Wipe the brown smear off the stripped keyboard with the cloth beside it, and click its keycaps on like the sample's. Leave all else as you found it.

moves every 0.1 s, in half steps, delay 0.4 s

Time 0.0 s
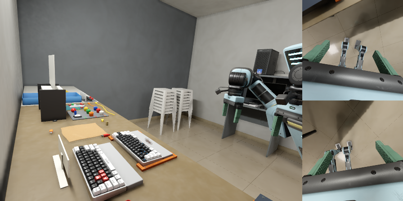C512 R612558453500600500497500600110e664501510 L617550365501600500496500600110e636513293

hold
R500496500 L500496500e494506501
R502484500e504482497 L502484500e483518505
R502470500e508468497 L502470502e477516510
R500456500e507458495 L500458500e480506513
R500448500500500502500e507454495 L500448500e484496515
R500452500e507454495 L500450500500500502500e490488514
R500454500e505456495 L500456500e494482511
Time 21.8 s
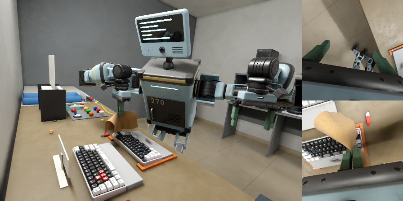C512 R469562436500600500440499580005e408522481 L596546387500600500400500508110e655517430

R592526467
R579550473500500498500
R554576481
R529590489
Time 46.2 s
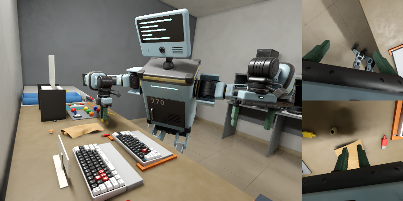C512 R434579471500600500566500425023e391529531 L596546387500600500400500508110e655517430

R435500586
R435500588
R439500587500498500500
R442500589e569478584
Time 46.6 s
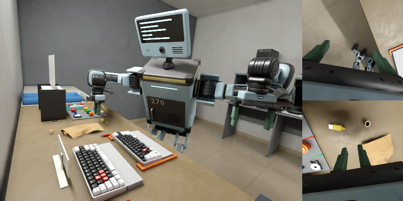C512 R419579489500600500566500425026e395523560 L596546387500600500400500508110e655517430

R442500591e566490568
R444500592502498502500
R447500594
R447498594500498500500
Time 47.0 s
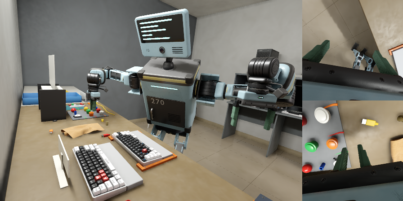C512 R405579509500600500567500426026e409516583 L596546387500600500400500508110e655517430

R446498592500498500500e553496536
R446500592e543504527
R448500592500498500500
R448500592
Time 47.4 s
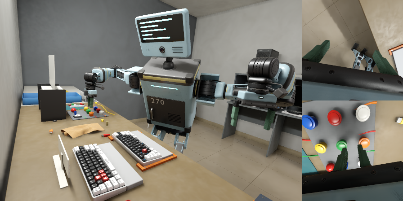C512 R393579529500600500568500427026e423513597 L596546387500600500400500508110e655517430

R447504594e522502513
R446518590502498502500e509512507
R451530581
R461538561500498500500
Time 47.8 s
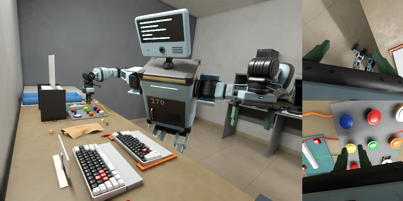C512 R382579547500600500569500428026e434512604 L596546387500600500400500508110e655517430

R472538539500498500500
R485524519
hold
hold
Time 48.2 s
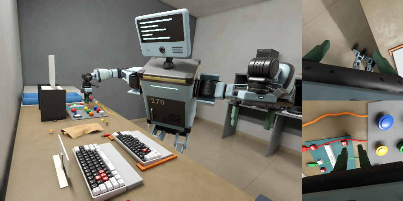C512 R370584569500600500570500428026e436514606 L596546387500600500400500508110e655517430

hold
hold
hold
R500500498
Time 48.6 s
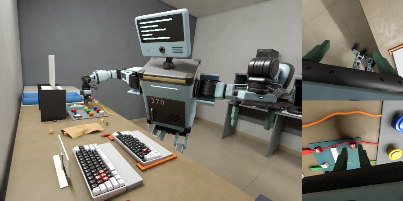C512 R367588572500600500570500429026e435515605 L596546387500600500400500508110e655517430

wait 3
R500514500
R500528500
R500530500e498514500
R500522500
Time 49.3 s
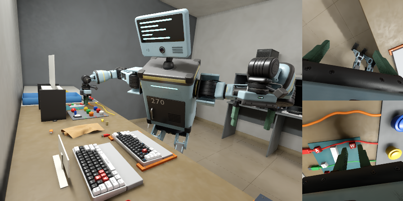C512 R367588572500600500570500429026e435515605 L596546387500600500400500508110e655517430

R500510500
hold
hold
R500500500500500500488
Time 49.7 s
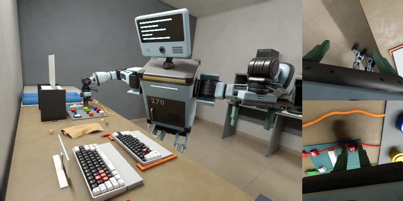C512 R367593572500600500570500429026e434517605 L596546387500600500400500508110e655517430

hold
hold
hold
R500496500
R500490500500500500496
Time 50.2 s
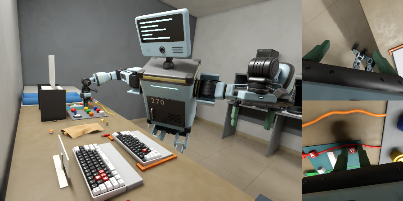C512 R367594572500600500570500429019e434517605 L596546387500600500400500508110e655517430

R500478500
R500464500
R502466500
hold
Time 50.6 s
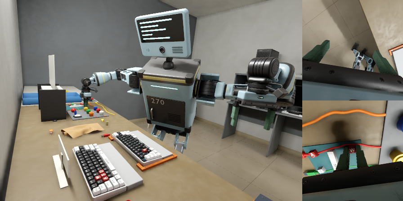C512 R367593572500600500570500429017e434517605 L596546387500600500400500508110e655517430

R500496500
R498500500
hold
R507490491500494500500
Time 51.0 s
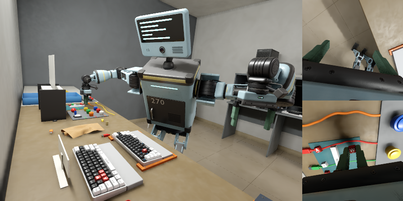C512 R367587572500600500570500429017e435515605 L597546387500600500400500508110e655517430

R516470475500484500500e507496503
R531462452500472500500e511492504
R545468428500458500500e504492501
R552480412500452500500e493494495
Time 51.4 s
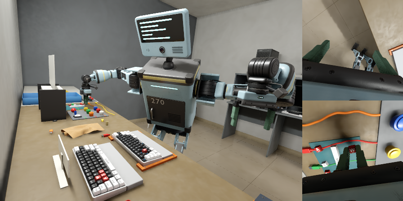C512 R367587572500600500571500429017e435515605 L596546387500600500400500508110e655517430

R553492406500454500500e482496489
R553500404500458498500e473502486
R553502404500458498500e465506482
R553500404500458498500e458506477
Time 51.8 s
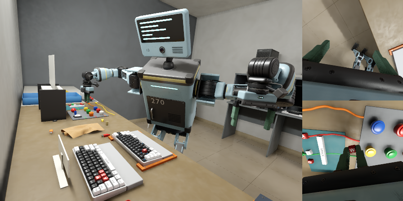C512 R375580559499600500586501449017e436513606 L597546387500600500400500508110e655517430

R553500404500458500500e450510470
R555502404500458500500
R555500404498458498500
R557500405498458498500
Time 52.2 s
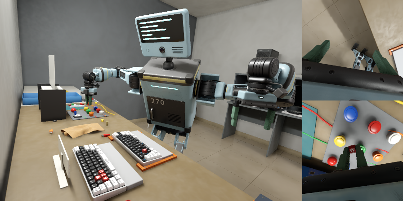C512 R387579538500600500598500481017e431513602 L596546387500600500400500508110e655517430

R558502407500458500500
R560502409500458500500e430528422
R562500407500458500500
R560500409500460500500
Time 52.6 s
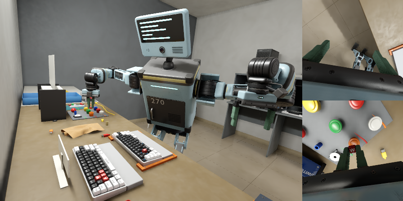C512 R399579517500600500599500513017e418515593 L596546387500600500400500508110e655517430

R564502410500458498500
R564500410500456498500
R566500412500456500500
R567500414498458500500
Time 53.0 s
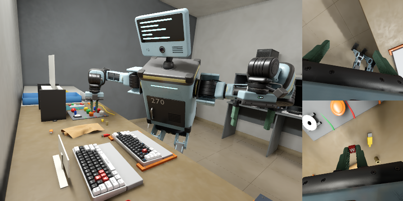C512 R413579497499600500590500544017e403520576 L596546387500600500400500508110e655516430

R569500414498458498500
R571500415500456498500
R571500417500456500500e509514369
R573498415500456500500e519506369
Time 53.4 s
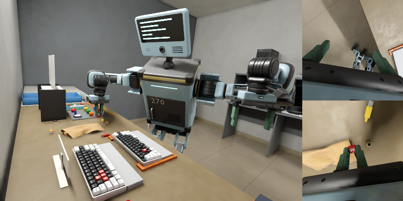C512 R426579479500600500573500568017e392525549 L596546387500600500400500508110e655516430

R571498417500458500500
R574500419498458498500
R576500419498458498500
R576500419498458500500
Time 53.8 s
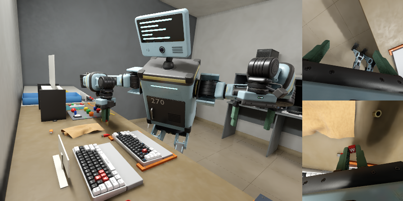C512 R441579461500600500547500588017e392530520 L596546387500600500400500508110e655517430

R576500419498458500500
R574500419500458500500
R574500419500458498500
R574500421498458498500
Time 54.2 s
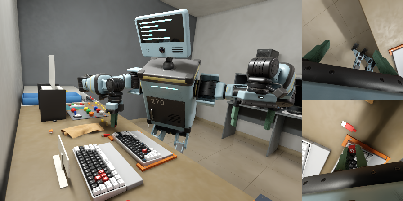C512 R460579440500600500512500599017e400532494 L596546387500600500400500508110e655517429

R574500421498458500500
R574502419498456500500
R572508419500452498500
R561516429500458498500
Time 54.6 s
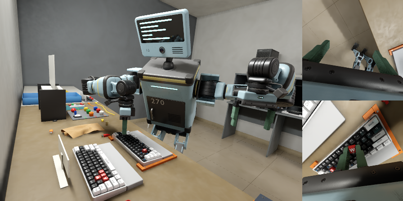C512 R476579422500600501480500598017e415532473 L596546387500600500400500508110e655517429

R546526446498470500500
R525524467498482500500
R508512487
hold
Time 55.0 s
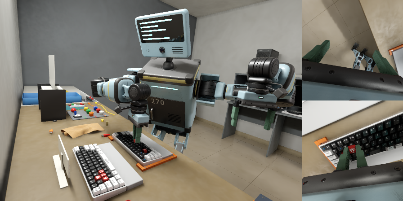C512 R491580407500600501451499587017e434531459 L596546387500600500400500508110e655517429

hold
hold
R500508502
R500516502
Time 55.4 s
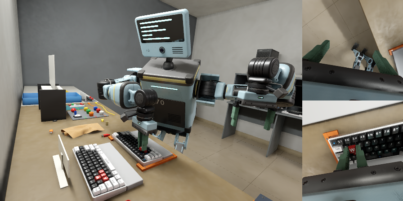C512 R498584399500600500438500579017e444532454 L596546387500600500400500508110e655517429

R500516502498502500500
R500510500498502500510
R500506500500500500505
hold
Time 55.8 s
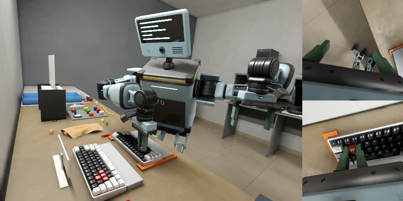C512 R498585399500600500438500579017e444533454 L596546387500600500400500508110e655517430

hold
R500500500
R500494500
R500488500
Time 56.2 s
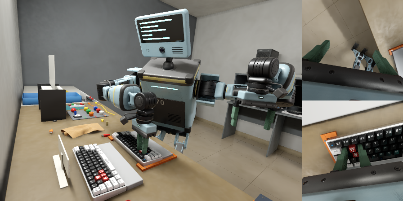C512 R498587400500600500439500579022e443534455 L596546387500600500400500508110e655517430

R500490500
hold
hold
R500500500500500500478
hold
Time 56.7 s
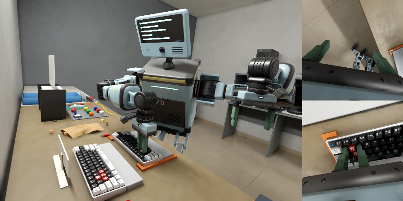C512 R498586399500600500439500579022e443533455 L596546387500600500400500508110e655517430

hold
hold
hold
R500504500
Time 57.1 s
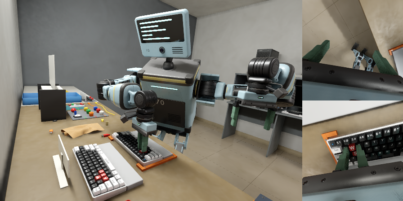C512 R498586400500600500439500579012e443533455 L596546387500600500400500508110e655517430

R502510498
R502516498
R500520500
R500528500
R500532500
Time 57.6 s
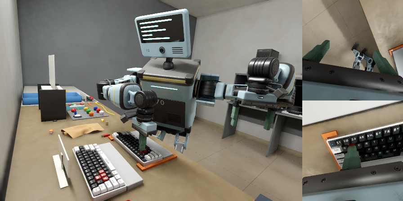C512 R498586400500600500439500579000e443533455 L596546387500600500400500508110e655517430

R500534500
hold
hold
R498506502
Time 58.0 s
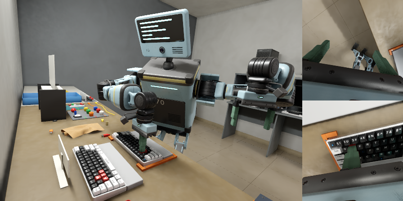C512 R498587399500600499439501579000e444534455 L596546387500600500400500508110e655517429

R495480507502504500500
R478462526500514500500
R459456547500524500510
R445472562500532500507
R438488565500534500506
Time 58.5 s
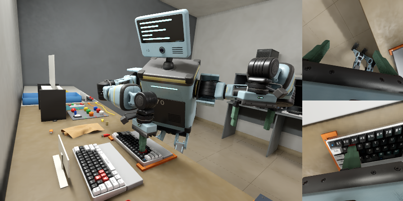C512 R498587400500600500439500579000e444534455 L597547387500600500400500508110e655517430

R433498572502536500500e420500556
R432500576502536500504
R430500579502536500500
R428500579502536500500
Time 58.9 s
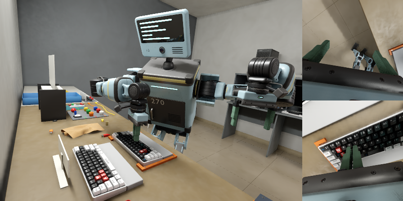C512 R488579410500600499456501590004e432531460 L596546387500600500400500508110e655517430

R428500579500536500500
R428502579500536500505
R428502579502536500500
R428500577502536500500
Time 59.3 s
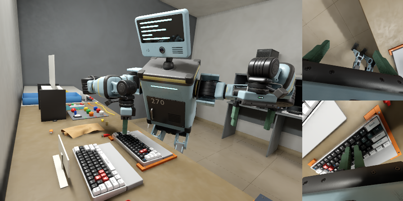C512 R475579425500600499478500598009e415532473 L596546387500600500400500508110e655517430

R428500579502536502500e455486605
R430500580502536502505
R430500579500536500500
R430502580500536500500
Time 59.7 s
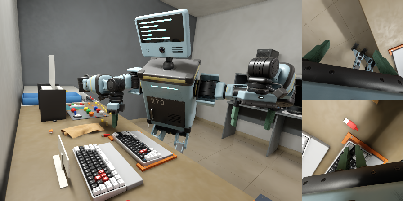C512 R457579444500600499509501600014e401533493 L596546387500600500400500508110e655517430

R430500580502536500500
R432500580502534500505
R435500582500534502500
R435500582500536502500
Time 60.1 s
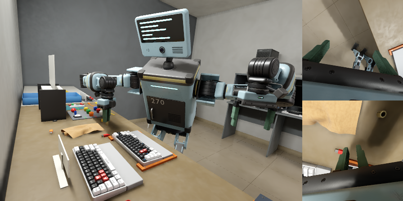C512 R441579462500600499537501593019e392530518 L596546387500600500400500508110e655517430

R433500584502536500500
R435500586500536500500
R439500585500536500500e553474609
R439500585502536500500e557480598
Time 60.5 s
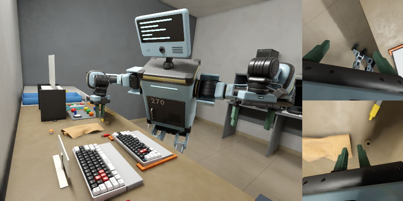C512 R428579477500600499557501582024e392526546 L596546387500600500400500508110e655517430

R439500585500536500500e564480591
R439500587500536502500e566478582
R440500589500536502500e564484566
R442500589502536500500
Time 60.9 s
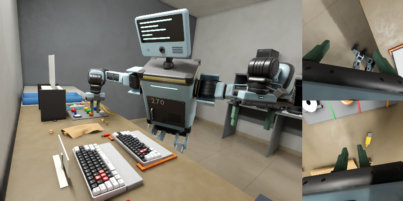C512 R412579498500600500580500560024e401520572 L596546387500600500400500508110e655517430

R442500589500536500500
R444500588500536500500
R446498588500534500500e548494533
R444498590500536500500e541500526
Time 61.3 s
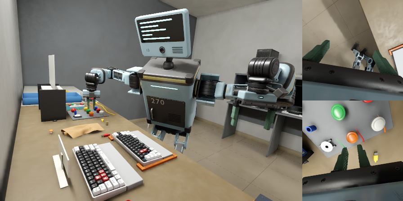C512 R400579515500600500592501539024e415516591 L596546387500600500400500508110e655517430

R444500590502536500500e532498519
R444500590502536502500e527498516
R444500590500536502500e520498511
R444500588500536500500e513500508
